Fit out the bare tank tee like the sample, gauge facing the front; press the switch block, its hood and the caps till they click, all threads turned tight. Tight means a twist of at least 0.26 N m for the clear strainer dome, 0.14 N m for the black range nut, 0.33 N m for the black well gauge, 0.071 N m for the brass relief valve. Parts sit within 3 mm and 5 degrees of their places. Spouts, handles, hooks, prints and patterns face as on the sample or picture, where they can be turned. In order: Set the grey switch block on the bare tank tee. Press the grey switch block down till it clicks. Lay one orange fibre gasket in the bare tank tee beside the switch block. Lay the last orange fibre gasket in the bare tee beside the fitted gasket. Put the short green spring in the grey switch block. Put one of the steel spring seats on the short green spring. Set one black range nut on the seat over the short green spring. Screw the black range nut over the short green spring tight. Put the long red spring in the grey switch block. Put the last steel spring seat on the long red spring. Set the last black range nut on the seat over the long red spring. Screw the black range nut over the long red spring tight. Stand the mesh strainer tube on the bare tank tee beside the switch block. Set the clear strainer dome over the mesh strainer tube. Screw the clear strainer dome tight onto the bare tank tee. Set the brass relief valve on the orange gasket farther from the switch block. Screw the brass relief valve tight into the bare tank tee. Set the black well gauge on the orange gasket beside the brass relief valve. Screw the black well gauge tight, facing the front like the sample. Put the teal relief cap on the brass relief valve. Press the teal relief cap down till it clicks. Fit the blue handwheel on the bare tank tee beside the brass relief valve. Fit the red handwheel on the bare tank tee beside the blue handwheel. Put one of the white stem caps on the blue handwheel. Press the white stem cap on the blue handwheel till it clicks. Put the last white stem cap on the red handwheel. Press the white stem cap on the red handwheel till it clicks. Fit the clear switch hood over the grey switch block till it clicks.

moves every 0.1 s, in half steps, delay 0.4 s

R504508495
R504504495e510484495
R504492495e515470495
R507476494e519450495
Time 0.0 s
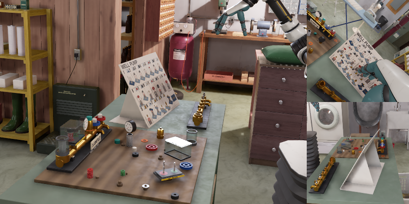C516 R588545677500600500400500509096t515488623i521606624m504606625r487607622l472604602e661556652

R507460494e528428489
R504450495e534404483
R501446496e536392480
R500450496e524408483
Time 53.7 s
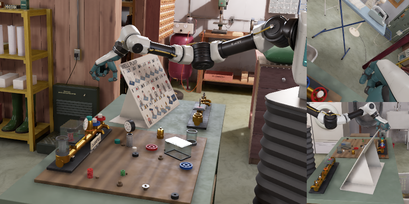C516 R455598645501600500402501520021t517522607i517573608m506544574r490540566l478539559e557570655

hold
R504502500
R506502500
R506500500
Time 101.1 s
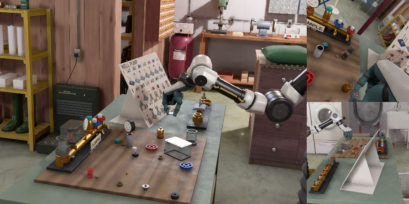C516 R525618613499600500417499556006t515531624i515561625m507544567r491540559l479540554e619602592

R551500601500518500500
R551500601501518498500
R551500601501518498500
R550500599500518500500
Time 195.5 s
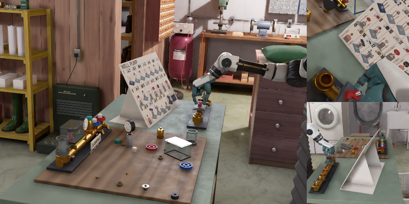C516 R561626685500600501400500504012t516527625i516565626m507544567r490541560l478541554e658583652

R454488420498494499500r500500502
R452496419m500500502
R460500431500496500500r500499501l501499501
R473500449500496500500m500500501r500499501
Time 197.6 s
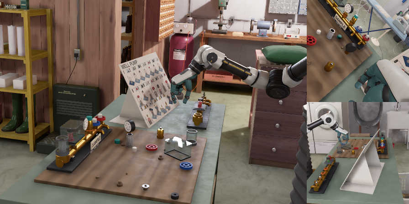C516 R535615645500600500401500487014t515526625i515568626m506543574r490540566l478539560e633592636

B498514577
B499514576
B499514576
R503500499 B499513572
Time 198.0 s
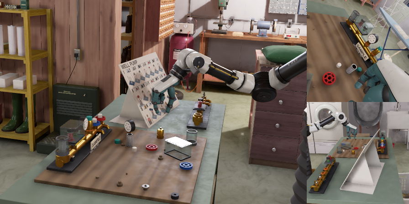C516 R516615610500600500406500467014t515526625i515568626m506543574r490540566l478539560e614592621

B499513567
B499511559
B499510552
B499508541
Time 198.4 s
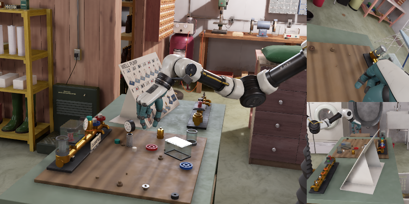C516 R503615561501600500417500444014t515526625i515568626m506543574r490540566l478539560e597592600

B499506532
B500504522
B500502510
hold
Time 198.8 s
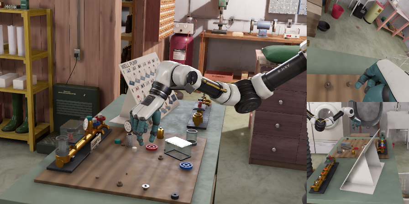C516 R502614530500600500427500431014t515526625i515568626m506543574r490540566l478539560e587592581

hold
hold
hold
hold
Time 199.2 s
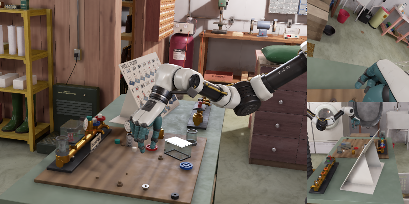C516 R503614517500600500432500426014t515526625i515568626m506543574r490540566l478539560e584592573

hold
hold
R503520499t500499500i500501500
R503542499t500498500i500502500
R503566499
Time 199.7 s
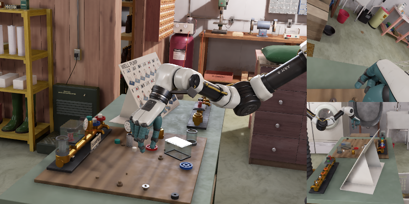C516 R503614517500600500432500426014t515526625i515568626m506543574r490540566l478539560e584592573

R501576496
R501584496
R501580496
R501566498
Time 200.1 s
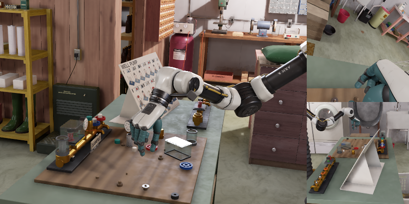C516 R503618517500600500432500426015t515525625i515568626m506543574r490540566l478539560e585593573

R503550499
R503528499
hold
hold
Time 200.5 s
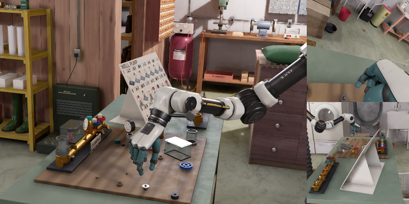C516 R503632516501600500432500426017t515524625i515569626m506543574r490540566l478539560e589598569

hold
R502510501
R502520501501498503500
R503526499
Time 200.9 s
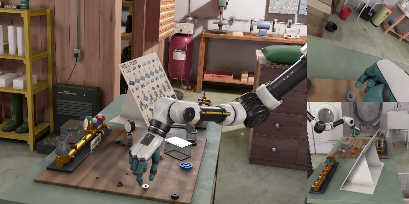C516 R503641516501600500432500426017t515524625i515569626m506543574r490540566l478539560e591600567

R501524498
hold
hold
R502502501
hold
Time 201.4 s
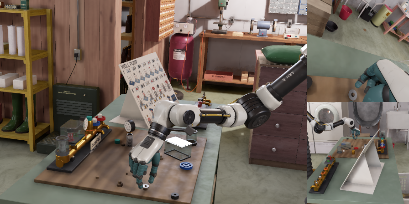C516 R503644516500600500433500426017t515524625i515569626m506543574r490540566l478539560e591601566

hold
hold
Rt500506500i500493500
hold
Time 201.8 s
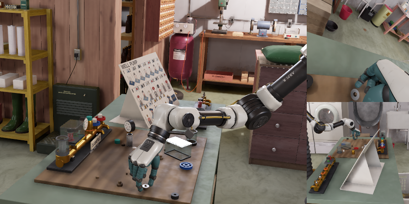C516 R502645516499600500433500426017t515524625i515569626m506543574r490540566l478539560e591601566

Rt500506500i500493500
Rt500505500i500493500
Rt500503500
Rt500505498i501493497l501500499
Rt501511496i502488495m500500497r500500497l501501497
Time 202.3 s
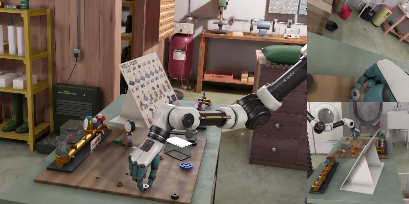C516 R502646516499600500433500426009t515529625i515564626m506543574r490540566l478539560e591601566

R503498499t502515495i503485494
R503484499r500500497l501500497
R502468501m501500497r500500497l501500498
R503446499m501500497l501500498
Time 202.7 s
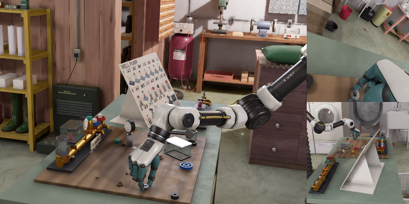C516 R502645516499600500433500426007t515530625i515561627m506543574r490540566l478539560e591601566

R503428499m500500497r500500497l500500498
R503410499m500500497r500500497l500500498
R503400503
R504400519m500500497r500501497l500501498
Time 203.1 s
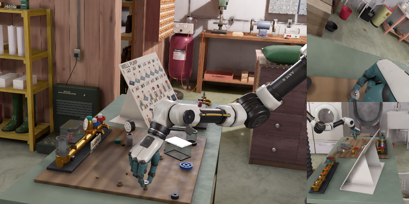C516 R502641516499600500433500426006t515531624i516561625m506544570r490540562l479539556e591600567

R503410536498496499500
R505438547m500500497l500501498
R507464548501496498500
R507486531501498498500m500501498r499501499l500501499
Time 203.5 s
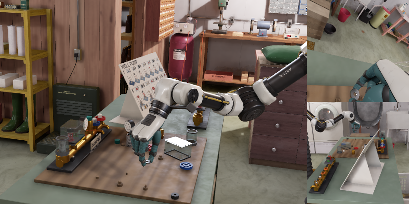C516 R502623517499600500433500426006t515531624i516561625m507544567r490540559l479540553e587596571

hold
hold
R501502498r500502499
hold
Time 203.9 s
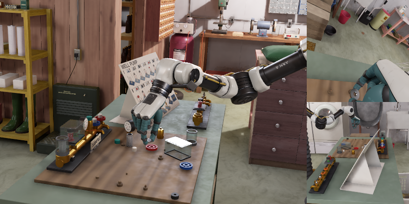C516 R503611526500600500435500424006t515531624i516561625m507544563r490541557l478541551e584585585

B499499497
B497496489
B495491477
B492486465
